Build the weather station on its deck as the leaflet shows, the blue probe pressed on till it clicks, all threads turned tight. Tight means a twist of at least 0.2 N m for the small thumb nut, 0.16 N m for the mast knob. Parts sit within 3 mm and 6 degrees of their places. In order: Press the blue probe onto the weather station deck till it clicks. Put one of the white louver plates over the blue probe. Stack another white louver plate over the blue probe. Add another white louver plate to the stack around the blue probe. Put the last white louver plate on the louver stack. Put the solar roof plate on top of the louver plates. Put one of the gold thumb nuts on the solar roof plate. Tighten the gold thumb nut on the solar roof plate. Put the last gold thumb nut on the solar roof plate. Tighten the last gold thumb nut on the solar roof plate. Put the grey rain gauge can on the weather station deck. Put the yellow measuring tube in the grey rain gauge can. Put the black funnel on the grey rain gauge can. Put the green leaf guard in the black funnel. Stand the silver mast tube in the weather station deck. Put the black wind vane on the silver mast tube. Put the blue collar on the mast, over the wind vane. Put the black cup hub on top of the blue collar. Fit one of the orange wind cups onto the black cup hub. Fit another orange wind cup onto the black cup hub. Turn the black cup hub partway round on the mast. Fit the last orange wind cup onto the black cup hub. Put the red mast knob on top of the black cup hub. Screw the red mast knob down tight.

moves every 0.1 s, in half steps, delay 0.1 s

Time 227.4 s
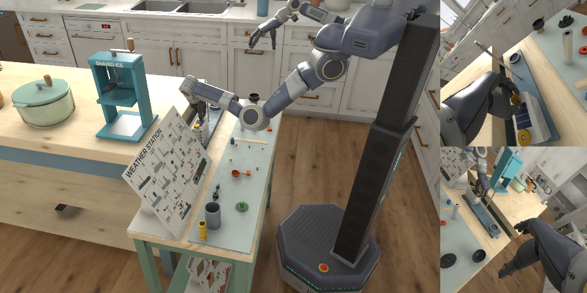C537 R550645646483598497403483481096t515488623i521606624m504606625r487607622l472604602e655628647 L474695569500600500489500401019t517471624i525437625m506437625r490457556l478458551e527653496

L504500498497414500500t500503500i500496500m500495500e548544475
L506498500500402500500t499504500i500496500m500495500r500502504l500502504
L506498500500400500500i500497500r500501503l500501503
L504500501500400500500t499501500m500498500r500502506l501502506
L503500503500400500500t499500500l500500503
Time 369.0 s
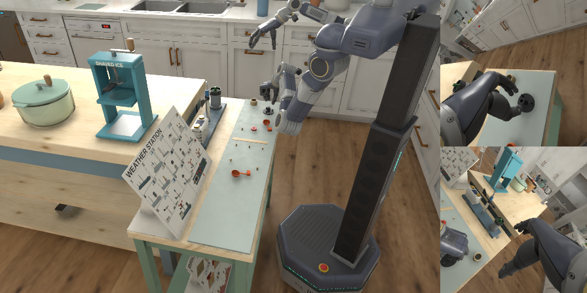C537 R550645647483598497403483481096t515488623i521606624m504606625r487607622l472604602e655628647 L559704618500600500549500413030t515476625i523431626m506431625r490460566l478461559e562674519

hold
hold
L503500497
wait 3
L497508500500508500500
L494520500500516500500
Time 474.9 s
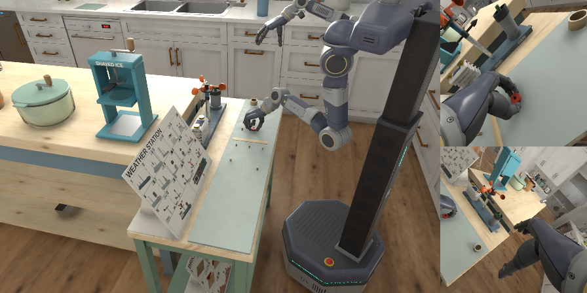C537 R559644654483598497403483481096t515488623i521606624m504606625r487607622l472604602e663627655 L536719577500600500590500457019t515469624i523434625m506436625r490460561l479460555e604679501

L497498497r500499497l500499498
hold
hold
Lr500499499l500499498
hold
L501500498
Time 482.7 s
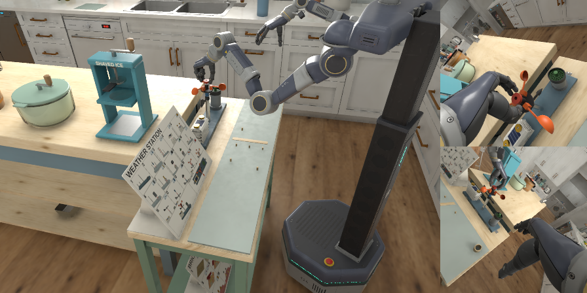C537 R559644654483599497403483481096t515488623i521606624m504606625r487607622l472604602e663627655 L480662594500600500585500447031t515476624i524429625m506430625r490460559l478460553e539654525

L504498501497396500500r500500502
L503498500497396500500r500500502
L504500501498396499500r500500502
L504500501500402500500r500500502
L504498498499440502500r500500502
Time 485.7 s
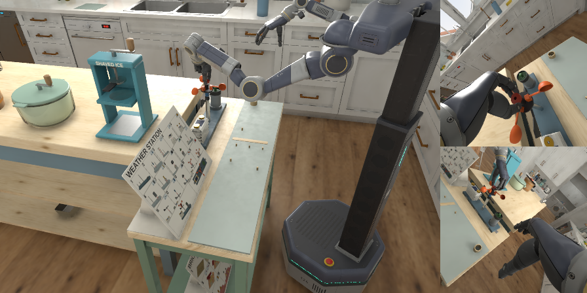C537 R559644654483598497403483481096t515488623i521606624m504606625r487607622l472604602e663627655 L480663594500600500484500401019t516470624i524435626m506437625r490458556l478459551e528639525

L498498499500496500500t500495498i500503499m500502499
L501498498500488500500t500501500i500499500m500499500
L501498498500474500500t500502500i500498500m500498500
L500498497500444500500t500503500i500497500m500496500
L503498497500414500500t500503500i500496500m500495500
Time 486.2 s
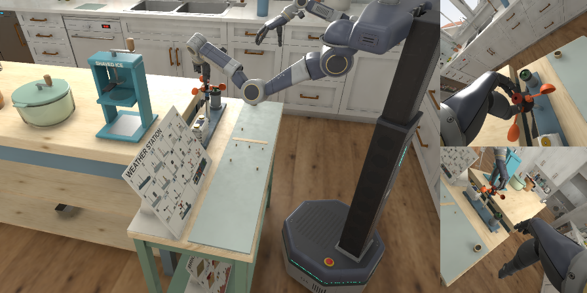C537 R559644654483599497403483481096t515488623i521606624m504606625r487607622l472604602e663627655 L480662594500600500499500400023t516472625i524433626m506435625r490458556l478459551e529642524

L505498497500400500500t500505500i500496500r500501504l500501504
L507498498500398500500i499498500m500497501l500501503
L507500501500398500500t499502500r500500505l501502506
L504500501500396500500r500501505l500500503
L504500501500396500500r500501505l500500503
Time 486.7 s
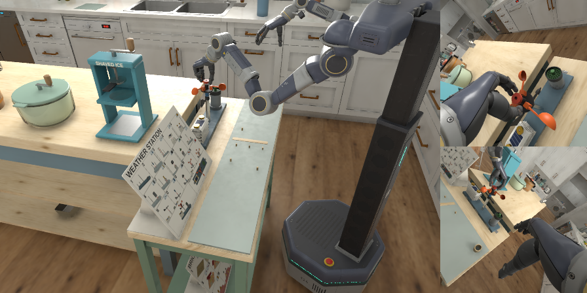C537 R559644654483599497403483481096t515488623i521606624m504606625r487607622l472604602e663627655 L480662594500600500580500440033t515477625i524429626m506430625r490458561l478461556e538654523

L504500501498398499500l500500502e503480555
L503500500498398499500m501500500l501501503
L503498500497396500500r500500501l501500501
L504498501497396500500l501500501
L504498501498404499500
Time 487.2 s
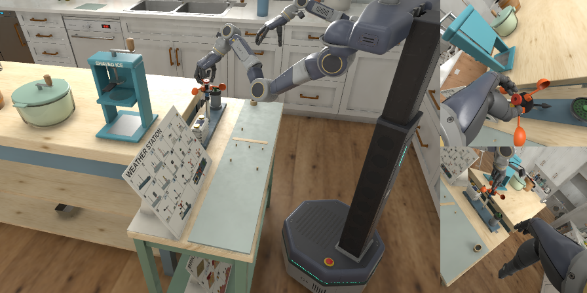C537 R559644654483599497403483481096t515488623i521606624m504606625r487607622l472604602e663627655 L481662594500600500595500532033t515477625i523429626m507430626r490460566l479461559e540648538

L504500498500440500500
hold
hold
L503498497500500500500
hold
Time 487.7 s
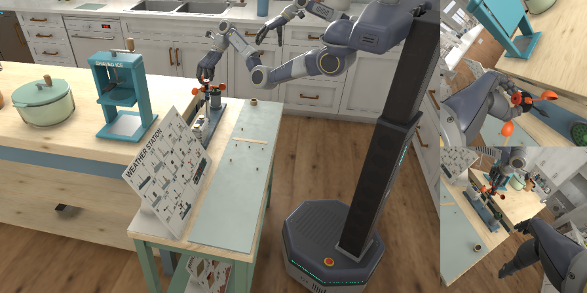C537 R559644654483598497403483481096t515488623i521606624m504606625r487607622l472604602e663627655 L481662594499600500577501564033t515477625i523429626m507430626r490460566l479461559e541640549

hold
L501498498500502500500t500495500i500505500m500505500
L500498497500504500500t500494500i500506500
L501500496500510500500i500506500m500506500
L501500496500520500500t500495500i500506500m500506500
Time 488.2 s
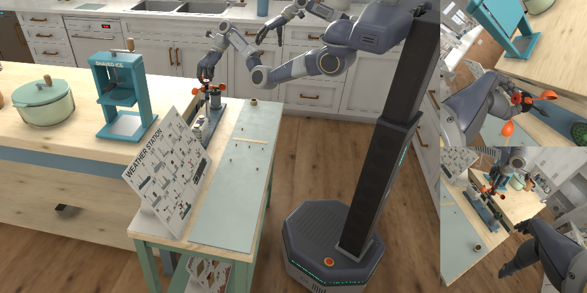C537 R559644654483598497403483481096t515488623i521606624m504606625r487607622l472604602e663627655 L481662594499600499578501562024t515473625i524434626m507434626r490460566l479461559e541640549

L501500496501552498500t500498500i500501500m500501500e493532457
L501500496501586498500t500493498i500505498m499503498r500500499l500500499
L501500496500602500500t501485495i499508497m499506497r500500497l500500497
L500498497500604500500t502480493i498511496m499509496
L500498497500602500500t501481494i498511497r500500497l501499497
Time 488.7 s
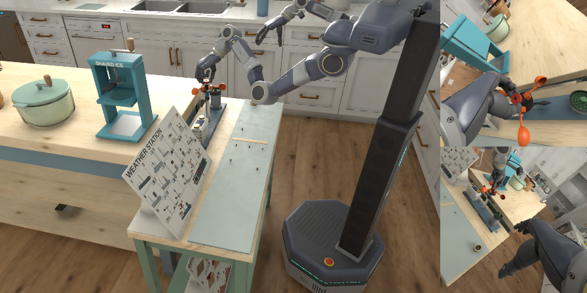C537 R559644654483598497403483481096t515488623i521606624m504606625r487607622l472604602e663627655 L481663594500600500600500500019t515470624i524435625m506437625r490460564l479461558e540650536

L500498497502602501500t501481494i498512497m500508497r500500497l501499498e490514444
L500498497502604501500l501499498
L500498497500604500500r500500497l500500498
L498498499500604500500
L498498499500604500500i499512496r500499497l500500498
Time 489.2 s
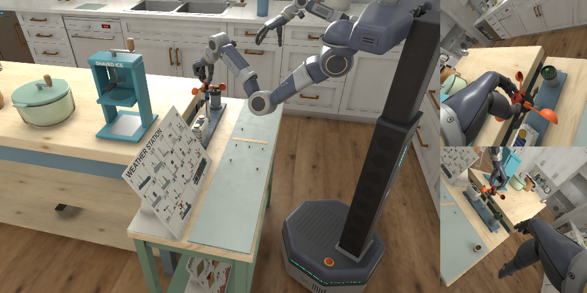C537 R559644654483598497403483481096t515488623i521606624m504606625r487607622l472604602e663627655 L480663594500600500556500417019t515470624i523435626m506438625r490460560l479460554e537653522

L498498499500602500500
L498498499501596498500
L501498498501560498500m500507497r500499498l500499498
L501496498500522500500
hold
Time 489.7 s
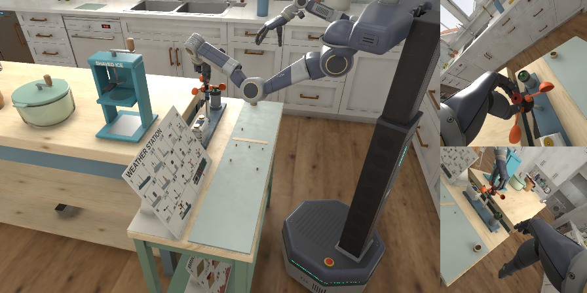C537 R559644654483598497403483481096t515488623i521606624m504606625r487607622l472604602e663627655 L480663594500600501485501401018t516470624i524436626m506438625r490458557l478459551e529640524

Lr500499499l500499500
Lt500485495i498509497m500505498
Lt500495499i499503500m500502500
L501498498500496500500t500501500i500499500m500499500r500501500l500501500
L501498498500488500500t500502500i500498500m500498500
L503498497500476500500t500503500i500497500m500497500
L504500495498444499500t500504500i500496500m500496500
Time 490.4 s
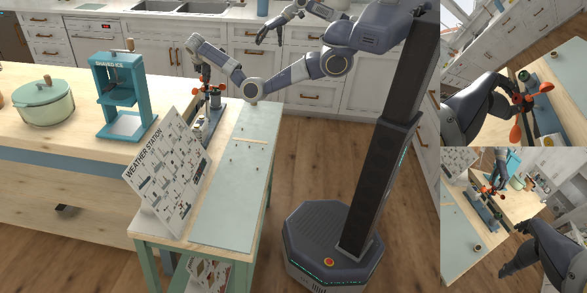C537 R559644654483598497403483481096t515488623i521606624m504606625r487607622l472604602e663627655 L480662594500600500489500401022t516472624i524434626m506437625r490458556l478459551e529640524

L504502495498414499500t500504500i500496500m500494500r500502503l501501504
L505500497500402500500r500501506l501501503
L506498500500398500500t499501500r500501505l501501506
L504498501500398500500
L504500501500398500500r500499504l500501504e514506530
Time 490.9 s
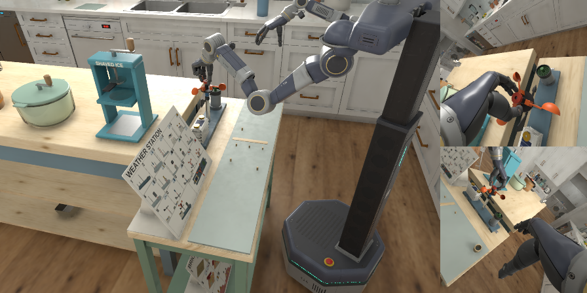C537 R559644654483599497403483481096t515488623i521606624m504606625r487607622l472604602e663627655 L480663593500600500560500420032t516477624i524429626m506430625r490460561l478460555e537653522

L504500501500396500500l500500502
L506500500500396500500l500500502
L506498500497398500500r500500502
L503498500497398500500
L502500501498396499500
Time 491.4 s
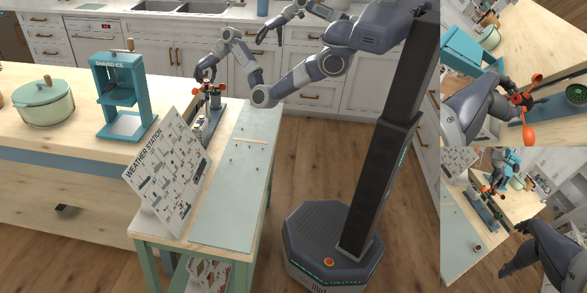C537 R559644654483599497403483481096t515488623i521606624m504606625r487607622l472604602e663627655 L481663594500600501600500504032t515477624i524429626m506430625r490459565l478461559e540651534

L504500501498404499500
L506498500498440499500
hold
L501500496500498500500
L501498496
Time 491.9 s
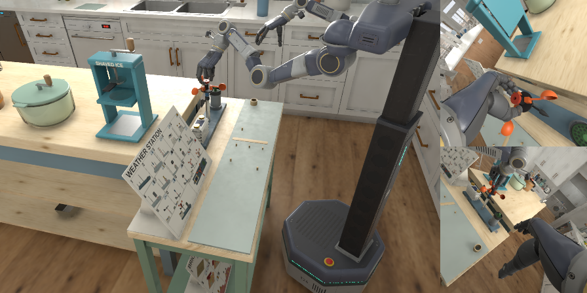C537 R559644655483598497403483481096t515488623i521606624m504606625r487607622l472604602e663627655 L481663594500600499577500564032t515477624i524429626m506430625r490459566l478461560e541640549

Lt500496500i499506500m500504500
Lt500495500i499507500m500505500
L501500498500502500500t500495500i500507499m500505500
L501500498500510500500t500495500i500502499m500505500
L503498497500522500500t500496500m500505500e493512481
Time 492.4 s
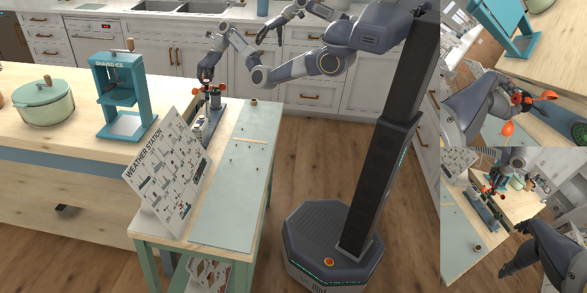C537 R559644654483598497403483481096t515488623i521606624m504606625r487607622l472604602e663627655 L481662594500600499577501563023t515472624i524434626m506434625r490459566l478461560e540640549

L501498496500554500500t500496499i499505499m500501499
L500500497500586500500t501490497i499509498m500504498r500500497l501500498
L500500497501600498500t501486496i499510498m500505498
L501498496501602498500m500505498l501500497
L500498497502602501500t501485496i499510498m500506498r500500497e495526432
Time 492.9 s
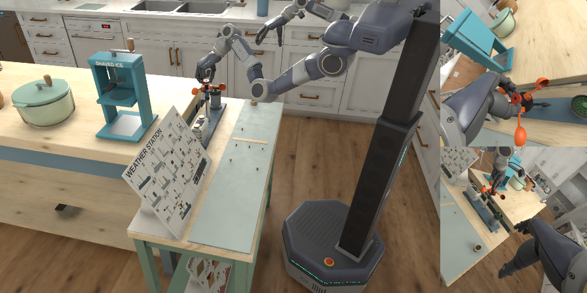C537 R559644654483598497403483481096t515488623i521606624m504606625r487607622l472604602e663627655 L481663594500600500599500510020t515471624i524435626m506437625r490459564l479461558e539650536

L500498497502602501500t501484495i498511497m499507497l500500498
L500498497500604500500t501481494i498511497r499500497l500500498
L500498497500604500500t502480493i498512496m500508497r499500497l500500498
L500498497500602500500l500499498
L498498499500602500500r500499497l500499498
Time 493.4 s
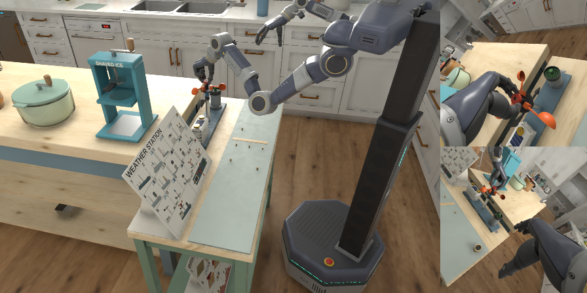C537 R559644654483598497403483481096t515488623i521606624m504606625r487607622l472604602e663627655 L480663594500600500564500423019t515470624i524436626m506437625r490460560l479461555e537653522

L498498499501604498500l500499498
L498498499501596498500
L501498498501560498500
L501498498500522500500m499507497r500499499l500499499
hold
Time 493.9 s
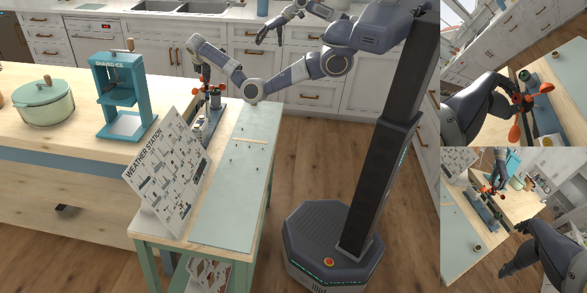C537 R559644654483598497403483481096t515488623i521606624m504606625r487607622l472604602e663627655 L480663594500600501487501401018t516470624i524436626m507438625r490459557l478459552e529640524

hold
Lt500485496i498510497m500505498r500499499
L501498498498496499500t500495499i499503499m500502499r499500500
L501498498500488500500t500501500i500499500m500499500r500501500
L503498497500476500500t500502500i500498500m500498500
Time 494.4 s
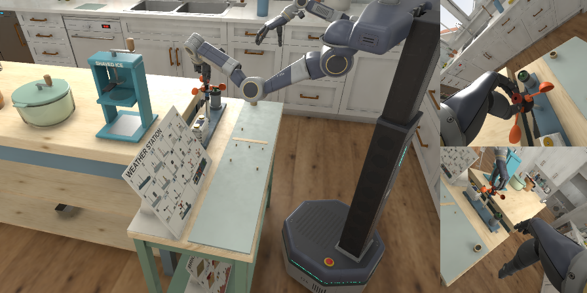C537 R559644654483598497403483481096t515488623i521606624m504606625r487607622l472604602e663627655 L480663594500600500487500401020t516471624i524435626m506438625r490458556l478458551e528640524

L503500497500444500500t500503500i500497500m500496500
L503500497498414499500t500504500i500496500m500496500
L505498497500402500500t500504500i500496500m500494500r500501502l500501501
L507498498500398500500r500501506l501503503
L506498500500398500500i499499500r500501505l501502506e521520515
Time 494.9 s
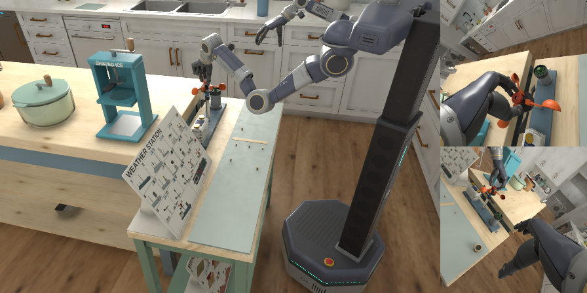C537 R559644654483599497403483481096t515488623i521606624m504606625r487607622l472604602e663627655 L480663593500600500552500415031t516476624i524430626m506431625r490459557l478459552e535651521

L504500501500398500500t499501500
L503500500500398500500r500500502
L503500500498398499500r500500502l500500502
L504498501498396499500r500500502l500500502
L504498501497396500500r500500502
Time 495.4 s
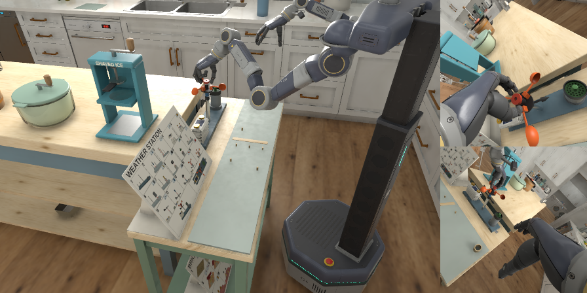C537 R559644654483599497403483481096t515488623i521606624m504606625r487607622l472604602e663627655 L480663594500600501600500494033t515477624i524429626m506430625r490460563l478461558e539652530

L503500500497398500500r500500502e499442578
L503500500498404499500r500500502
L504498498500440500500
L504498498500480500500
hold
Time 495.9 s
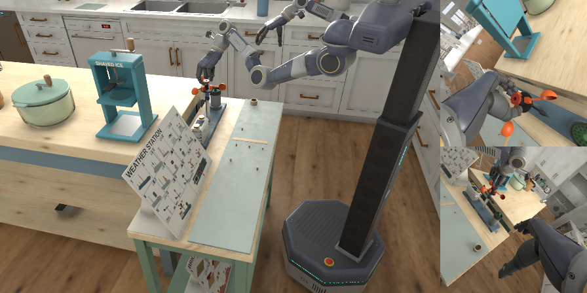C537 R559644655483598497403483481096t515488623i521606624m504606625r487607622l472604602e663627655 L481663594499600500577501564033t515477624i524429626m506429625r490460566l478461559e540640548

L501498496500500500500
L503500497
hold
hold
hold
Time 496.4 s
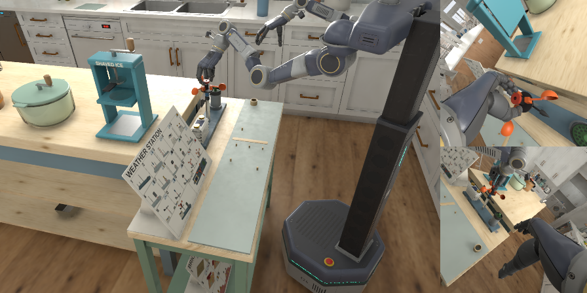C537 R559644654483598497403483481096t515488623i521606624m504606625r487607622l472604602e663627655 L481663594499600500577501564033t515477624i524429626m506429625r490460566l478461559e540640548

Lt500495500i500507500m500508501
L500498497500504500500m500510501
L500498497500510500500t500495500i500507499m500505500
L501498498500520500500t500495500i500502499
L501500498500554500500t500499500i500503499m500503499
L503500497500586500500t501492498i499506499m500507498r500500499l501500499
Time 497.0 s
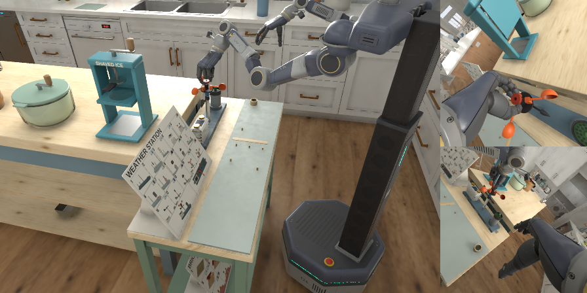C537 R559644654483598497403483481096t515488623i521606624m504606625r487607622l472604602e663627655 L481663594500600500582501558022t515472625i524435626m506436626r490460566l478461559e540641546

L501498496500600500500t501485495i499510497m500510496r500500497l501500497e494548424
L501498496501602498500t501481493i498512496m500511495
L500498497501602498500r500500497
L501498498500602500500t501481494i498512497r500500497l500500498
L501498498502602501500m499510496r500500497l500500498
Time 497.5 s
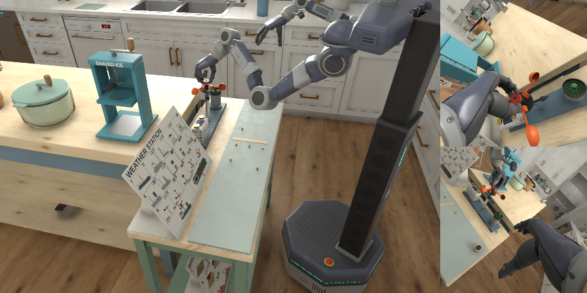C537 R559644654483599497403483481096t515488623i521606624m504606625r487607622l472604602e663627655 L480663594500600500596500472019t516471624i524436625m506438625r490460563l479461556e539653528

L500498497500602500500r500500497l500499498
L500498497500602500500
L500498497501604498500t500481494m500509497r500499497l500499498
L500498497501604498500
L500498497500596500500
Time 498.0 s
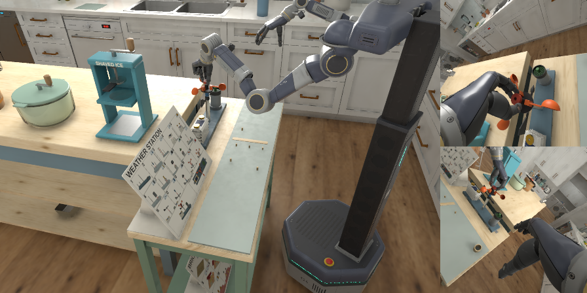C537 R559644654483598497403483481096t515488623i521606624m504606625r487607622l472604602e664627655 L480663594500600500531500405019t516471624i524436626m506439625r490460559l479460553e534649521

L500498497501560498500r499499499l500499498
hold
hold
Li498512496r500499499
Lt500486496i499509497m500507497
Lt500495499i500503499m500502499
